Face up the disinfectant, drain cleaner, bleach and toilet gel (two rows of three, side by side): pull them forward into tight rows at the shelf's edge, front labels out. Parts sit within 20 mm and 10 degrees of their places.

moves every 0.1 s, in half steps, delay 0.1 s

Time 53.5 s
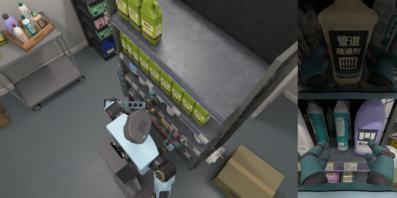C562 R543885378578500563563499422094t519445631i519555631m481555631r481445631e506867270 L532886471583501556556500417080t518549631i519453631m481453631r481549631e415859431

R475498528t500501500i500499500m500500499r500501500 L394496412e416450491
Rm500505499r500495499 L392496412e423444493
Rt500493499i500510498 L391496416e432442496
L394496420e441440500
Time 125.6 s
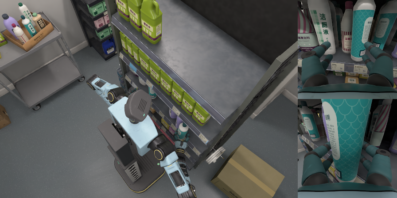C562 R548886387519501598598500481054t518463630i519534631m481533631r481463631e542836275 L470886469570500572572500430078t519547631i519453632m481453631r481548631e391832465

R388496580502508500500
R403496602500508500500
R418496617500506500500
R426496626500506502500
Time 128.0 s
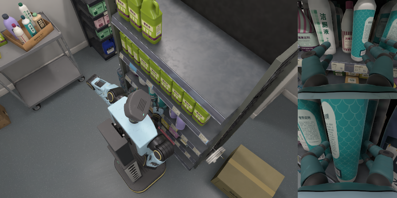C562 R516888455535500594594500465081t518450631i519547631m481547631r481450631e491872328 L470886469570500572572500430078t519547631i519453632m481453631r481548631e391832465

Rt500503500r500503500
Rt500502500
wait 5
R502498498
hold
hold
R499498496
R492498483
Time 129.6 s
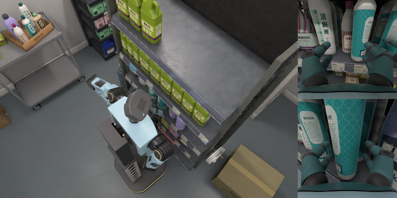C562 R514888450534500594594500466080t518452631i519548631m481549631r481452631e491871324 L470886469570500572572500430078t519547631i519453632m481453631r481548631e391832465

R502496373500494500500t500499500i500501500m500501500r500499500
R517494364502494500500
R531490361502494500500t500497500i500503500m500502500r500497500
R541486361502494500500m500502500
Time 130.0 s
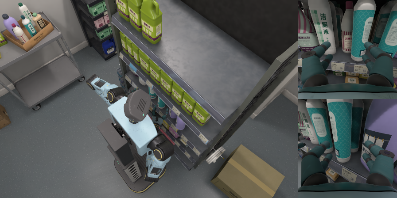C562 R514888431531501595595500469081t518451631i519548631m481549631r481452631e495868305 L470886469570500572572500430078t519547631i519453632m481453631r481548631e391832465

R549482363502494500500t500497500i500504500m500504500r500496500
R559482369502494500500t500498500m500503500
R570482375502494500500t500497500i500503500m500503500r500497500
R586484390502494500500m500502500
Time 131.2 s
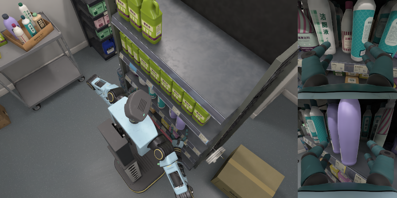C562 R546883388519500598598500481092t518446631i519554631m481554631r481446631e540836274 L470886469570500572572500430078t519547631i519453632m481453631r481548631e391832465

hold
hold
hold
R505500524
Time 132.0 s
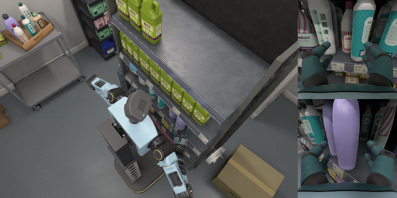C562 R549883395519500598598500481092t518446631i519554631m481554631r481446631e539840276 L470886469570500572572500430078t519547631i519453632m481453631r481548631e391832465

R517498592
R513498575
R510500557
R505500536
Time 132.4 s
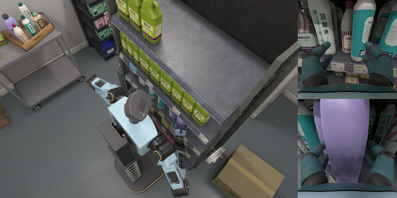C562 R552883410519500598598500481092t518446631i519554631m481554631r481446631e536853285 L470886469570500572572500430078t519547631i519453632m481453631r481548631e391832465

hold
hold
Rt500506500i500494500m500494500r500506500
Rt500512500i500488500m500488500r500512500
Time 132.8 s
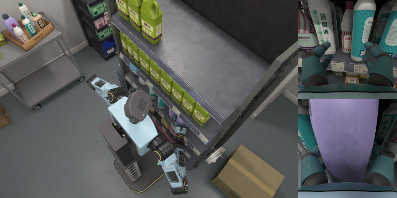C562 R552883413519500598598500481091t518446631i519554631m481554631r481446631e535856288 L470886469570500572572500430078t519547631i519453632m481453631r481548631e391832465

Rt500512500r500512500
Rt500512500i500489500m500489500r500512500
Rt500501500i500499500m500499500r500501500
Rt500509500i500487500m500486500r500514500
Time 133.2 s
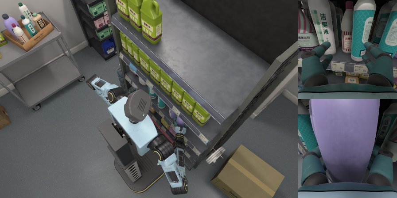C562 R552883413519500598598500481070t518457631i519543631m481543631r481457631e535856288 L470886469570500572572500430078t519547631i519453632m481453631r481548631e391832465

Rt500518498i500472496m500471496r500528496
Rt500526496i500462492m500462492r500539492
R502498498
R502492498
R502486498
hold
R500486498
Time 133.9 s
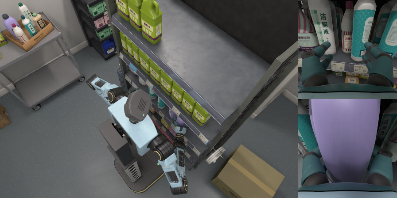C562 R552883413519501598598500481067t518458631i519542631m481542631r481458631e535856288 L470886469570500572572500430078t519547631i519453632m481453631r481548631e391832465

hold
hold
hold
hold
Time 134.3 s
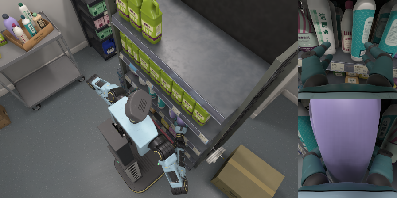C562 R552882413519500598598500481067t518459631i519542631m481542631r481458631e535856287 L470886469570500572572500430078t519547631i519453632m481453631r481548631e391832465

R511496502500498500500
R526496507500496500500
R542496518500492500500
R555490529500488500500
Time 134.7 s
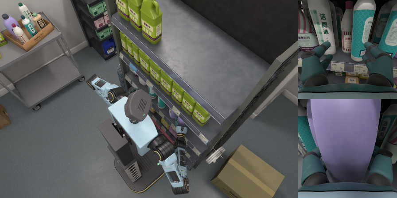C562 R554882414518500598598500482067t518459631i519542631m481542631r481458631e537855288 L470886469570500572572500430078t519547631i519453632m481453631r481548631e391832465

R562490542500484500500
R564490552500482498500
R556494552498484498500
R545494548498486498500
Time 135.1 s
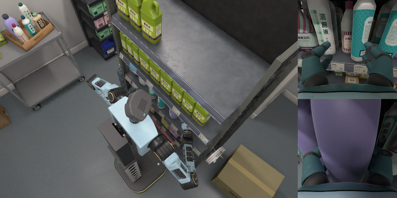C562 R564882421509499600600501491067t518459631i519542631m481542631r481459631e549852295 L470886469570500572572500430078t519547631i519453632m481453631r481548631e391832465

R533494540498488498500
R523494532500490500500
R514500520
R506510509t500518498i500472495m500471495r500528495
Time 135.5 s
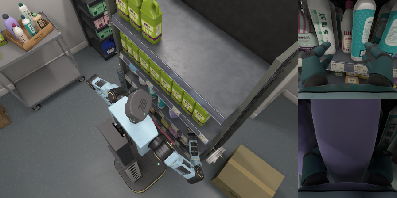C562 R569882428502500600600500498067t518459631i519542631m481542631r481459631e558850303 L470886469570500572572500430078t519547631i519453632m481453631r481548631e391832465

R500510502t500506500i500490500m500490500r500510500
Rt500499500i500501500m500501500r500499500
Rt500497500i500503500m500503500r500497500
Rt500495500i500504500m500504500r500495500
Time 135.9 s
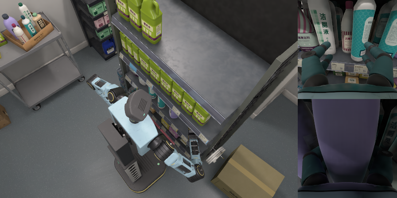C562 R569883429501499600600500499071t518457631i519544631m481544632r481457631e559850306 L470886469570500572572500430078t519547631i519453632m481453631r481548631e391832465

R499502496t500488500i500510500m500511500r500489500
Rt500491500i500510500r500491500
Ri500506500m500506500
Rm500501499
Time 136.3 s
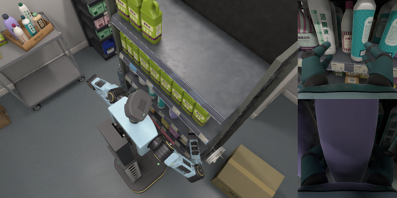C562 R569883429501500600600500499090t518447631i519553632m481553632r481448632e559850306 L470886469570500572572500430078t519547631i519453632m481453631r481548631e391832465

hold
Rt501500500
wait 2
R498500482500504498500
R498498462500508498500
R496498431500514500500
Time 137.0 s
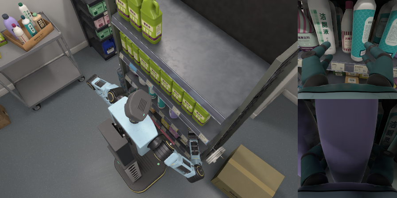C562 R569884428502500600600500498091t519447631i519553632m481553631r481447631e559850305 L470886469570500572572500430078t519547631i519453632m481453631r481548631e391832465

R497498409500520500500t500498500i500502499m500502500r500498499
R504500393500530500500
R519500392500540500500t500494500i500506500m500506500r500494500
R537504404502546500500
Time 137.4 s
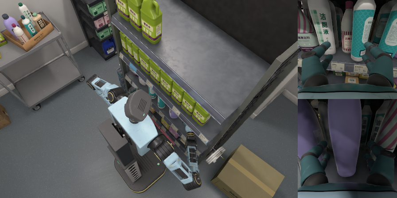C562 R570884414514501599599500486094t519445631i519555631m481554631r481446631e553848294 L470886469570500572572500430078t519547631i519453632m481453631r481548631e391832465

R553508422502550498500t500496500i500505500m500505500r500495500
R567512439502552498500t500495500i500505500m500506500r500494500
R576516452502554500500t500495500i500505500m500506500r500494500
R582516463500554500500t500494500i500507500m500507500r500493500
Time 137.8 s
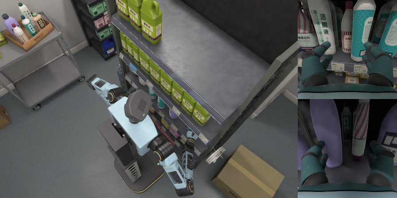C562 R579885402539500592592500461107t519438631i519562631m481561631r481438631e542849285 L470886469570500572572500430078t519547631i519453632m481453631r481548631e391832465

R587516468500554500500
R588514472500554500500
R589510476500554500500
R581506479500550500500e439558560
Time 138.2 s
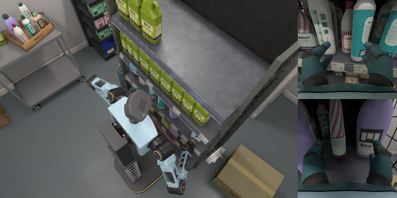C562 R593887396564500577577500436112t519433631i519567631m481567631r481433631e530858288 L470886469570500572572500430078t519547631i519453632m481453631r481548631e391832465

R572504481500544500500e453548559
R558502484500536500500
R547502488500528502500
R529502492500518502500
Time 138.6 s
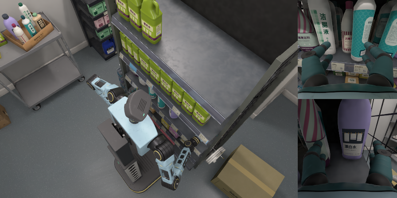C562 R605887393579500561561499421112t519433631i519568631m481567631r481433631e522866297 L470886469570500572572500430078t519547631i519453632m481453631r481548631e391832465

hold
hold
hold
hold
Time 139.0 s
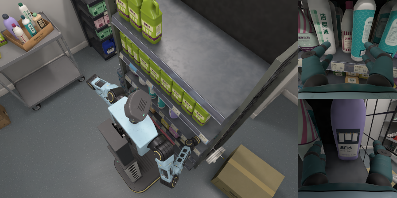C562 R608888392583500556556500417112t519433631i519568631m481567631r481433631e521868300 L470886469570500572572500430078t519547631i519453632m481453631r481548631e391832465

R510498510
R522500520
R537512533
R551526539
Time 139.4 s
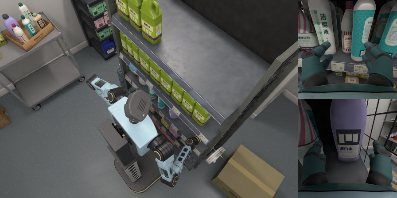C562 R610888394583500556556500417112t519433631i519568631m481567631r481433631e521869302 L470886469570500572572500430078t519547631i519453632m481453631r481548631e391832465

R564538542
R572540542
R571530538
R565518536
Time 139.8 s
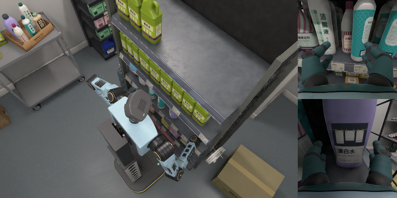C562 R620893401583499556556500417112t519433631i519568631m481567631r481433631e530870311 L470886469570500572572500430078t519547631i519453632m481453631r481548631e391832465

R553506530
R541500522i500501499
R525500513i500502498
Rm500501499
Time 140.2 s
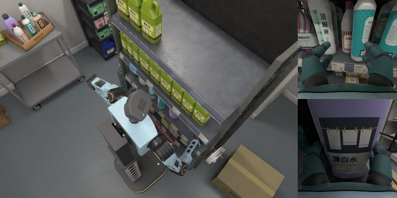C562 R628895406583500556556500417112t519433631i519565632m481566631r481433631e537869318 L470886469570500572572500430078t519547631i519453632m481453631r481548631e391832465

Ri500503498
Rt499507500i500501499m500495499r500507500
Rt499513500i500501500m500489500r500513500
Rt500512500i500501500m500488500
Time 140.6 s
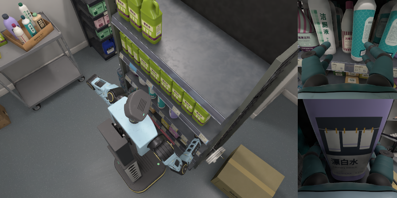C562 R629895407583500556556500417111t519437631i519565631m481563631r481436631e538869320 L470886469570500572572500430078t519547631i519453632m481453631r481548631e391832465

Ri500501500m500499500r500510500
Rt500508503i500483504m500487504r500510503
Rt500518504i500466505m500470504r500525504
R501498496t500526502i500453502m500455500r500537501
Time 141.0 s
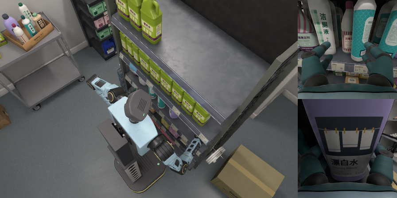C562 R629895407583500556556500417105t519442631i519563631m481559631r481444632e538869320 L470886469570500572572500430078t519547631i519453632m481453631r481548631e391832465

R502492500t500528502i500458502m500459500r500539501
R502486500
Ri500461502r500539500
Rm500461500
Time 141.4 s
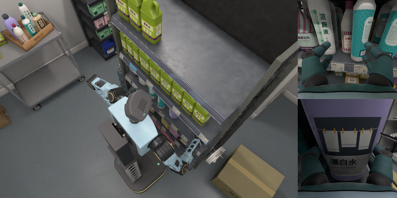C562 R629895407583501556556500417101t518442631i519559632m481556632r481444632e538869320 L470886469570500572572500430078t519547631i519453632m481453631r481548631e391832465

R498486498
hold
hold
hold
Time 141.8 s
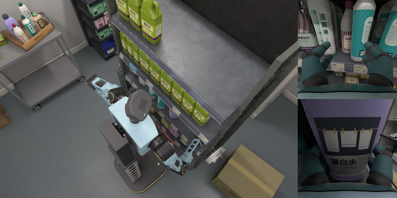C562 R630894407583501556556500417101t518442631i519559632m481556632r481444632e537869320 L470886469570500572572500430078t519547631i519453632m481453631r481548631e391832465

R484492493
R466494485
R441494473
R419490464500498498500e451504443
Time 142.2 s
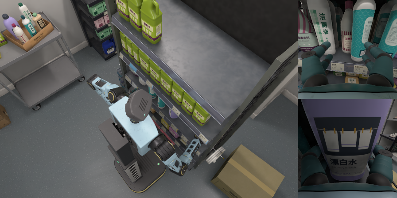C562 R627894406583501556556500417101t518442631i519559632m481556632r481444632e536870318 L470886469570500572572500430078t519547631i519453632m481453631r481548631e391832465

R397490458500496498500
R380490455
R369492460502496500500
R364492465502496500500
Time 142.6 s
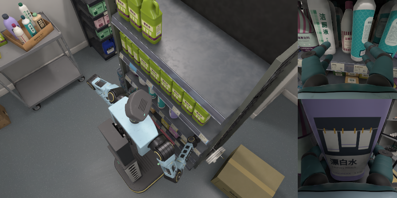C562 R611893399582501557557499418101t518442631i519559632m481556632r481444632e526870308 L470886469570500572572500430078t519547631i519453632m481453631r481548631e391832465

R360492474
R359494482502496498500
R358494493502496498500
R359496500502496500500
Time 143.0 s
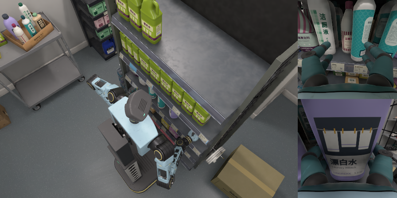C562 R589893395581501559559500419101t518442631i519559632m481556632r481444632e514868298 L470886469570500572572500430078t519547631i519453632m481453631r481548631e391832465

R364496512502496500500i500462502
R374496524502496500500
R395494536
R419494543e472508524
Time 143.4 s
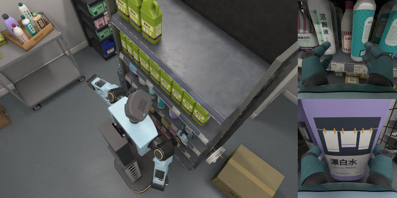C562 R568893397580500560560500420101t518442631i519559632m481556632r481444632e504866295 L470886469570500572572500430078t519547631i519453632m481453631r481548631e391832465

R441496543500498500500e481510528
R461498539e489512527
R477504525e494508520
R488512513t500522503i500472503m500471502r500530502e500506512
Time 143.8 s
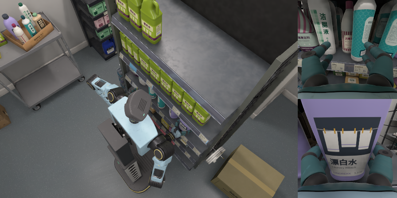C562 R559893404580500560560500420101t518442631i519559632m481556632r481444632e500867299 L470886469570500572572500430078t519547631i519453632m481453631r481548631e391832465

R495510503t500507502i500491502m500490502r500510502e501502506
Rt500499500i500501500m500501500r500499500
R498500498500498500500t500497500i500503500m500503500r500497500
Rt500495500i500504499m500504500r500495500
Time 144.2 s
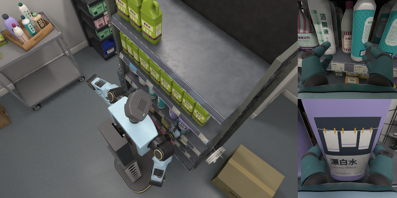C562 R558895405579500561561500421106t518440631i519562632m481559632r481442632e500868301 L470886469570500572572500430078t519547631i519453632m481453631r481548631e391832465

Rt500490498i500509497m500510498r500490498
Rt500492498i500510495m500510497
R500502498t500496499i500507497m500507498
Ri500500501m500502499
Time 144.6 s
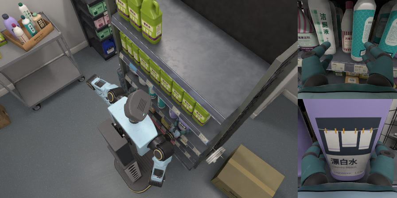C562 R558895405579500561561500421112t518431629i519571628m481568630r481433631e501868301 L470886469570500572572500430078t519547631i519453632m481453631r481548631e391832465

Ri500497502
Rr500499499
hold
Ri500499500
hold
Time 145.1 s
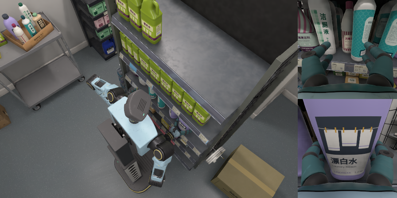C562 R558895405579500561561500421112t518431630i519569630m481568629r481431629e501868301 L470886469570500572572500430078t519547631i519453632m481453631r481548631e391832465

hold
R490500490
R477500476
R462500455500498500500
R456500436t501505502i500496502m500497502r500504502
R472496412500496500500
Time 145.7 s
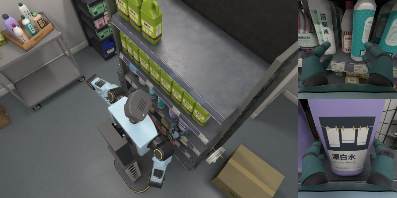C562 R555895402579500562562500421112t518431630i519569630m481568629r481431629e500866298 L470886469570500572572500430078t519547631i519453632m481453631r481548631e391832465

R499494396t500506501i500495501m500494501r500509501
R537486390t500505500i500495500r500506500
R566480396t500510500i500490500m500490500r500505500
R593472417t500505500i500495500m500495500r500505500
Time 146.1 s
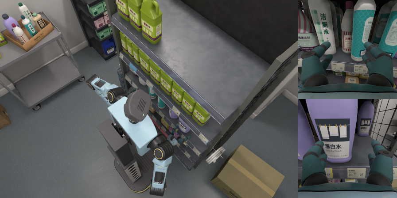C562 R553894387578501563563500422110t519437631i519563631m481563631r481438631e503858285 L470886469570500572572500430078t519547631i519453632m481453631r481548631e391832465

R611468444502502500500t500504500i500495500m500495500r500506500
R623466481502504500500t500504500i500496500m500495500
R627468513502506500500i500496500r500505500e542516516
R628472537500508498500i500495501m500494501r500506501e536540537
